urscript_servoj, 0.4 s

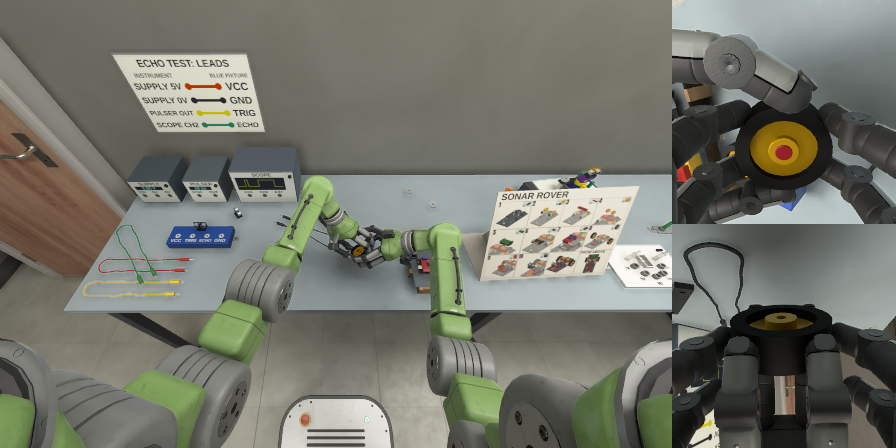R joints 11 -7 47 51 91 -105 -140, 554 -69 911, 22 82 -53, -96 29 5, 51, tips 18 -35 146, 18 33 148, -18 45 147, -18 -45 147. L joints -16 23 44 21 67 -111 -55, 552 -74 894, -19 -49 -85, 23 82 -52, 38, tips 18 27 146, 18 -27 146, -18 -28 146, -18 28 146. Torso joints 759. Base. Head 0 52. Camera 110 -1 1599, 62 0 -79, 0 -100 0
servoj([0.1835, -0.1196, 0.8189, 0.8976, 1.5908, -1.8292, -2.4462]) # right
rq_move(152) # right
set_thumb([0.018, -0.035, 0.146]) # right
set_index([0.018, 0.033, 0.148]) # right
set_middle([-0.018, 0.045, 0.147]) # right
set_ring([-0.018, -0.045, 0.147]) # right
servoj([-0.2799, 0.3992, 0.7638, 0.3733, 1.1747, -1.9356, -0.9537]) # left
rq_move(179) # left
set_thumb([0.018, 0.027, 0.146]) # left
set_index([0.018, -0.027, 0.146]) # left
set_middle([-0.018, -0.028, 0.146]) # left
set_ring([-0.018, 0.028, 0.146]) # left
set_torso([0.759])
set_base([0.000, 0.000, 0.0000])
set_head([-0.0002, 0.9023])

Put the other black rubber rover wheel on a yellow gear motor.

servoj([0.1855, -0.1197, 0.8203, 0.8986, 1.5917, -1.8320, -2.4450]) # right
rq_move(181) # right
set_thumb([0.019, -0.026, 0.145]) # right
set_index([0.018, 0.022, 0.145]) # right
set_ring([-0.018, -0.044, 0.147]) # right
rq_move(172) # left
set_thumb([0.018, 0.029, 0.146]) # left
set_index([0.018, -0.028, 0.146]) # left
set_middle([-0.018, -0.029, 0.146]) # left
set_ring([-0.018, 0.029, 0.146]) # left
set_base([0.000, 0.000, -0.0002])
